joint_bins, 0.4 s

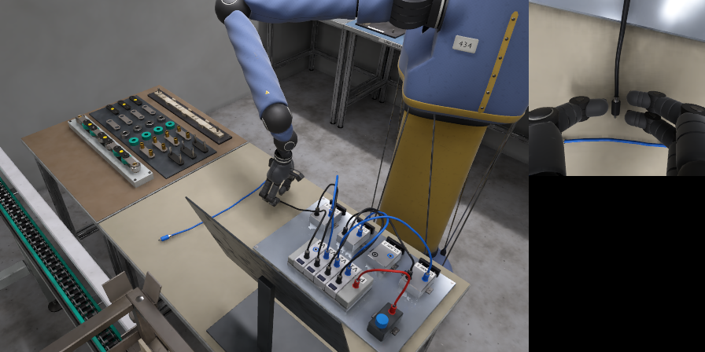R joints 71 82 -106 122 -65 -23 147, 429 -543 24, -3 -7 -100, 94 -35 0, 23, tips 0 -23 159, 15 22 160, -15 22 160. Torso joints 871. Base. Camera 1529 -246 1087, -73 -23 -65, -31 95 2

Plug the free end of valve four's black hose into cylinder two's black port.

122 124 126 123 137 125 122 39 128 128 128 128 128 128 128 128 128 128 128 128 128
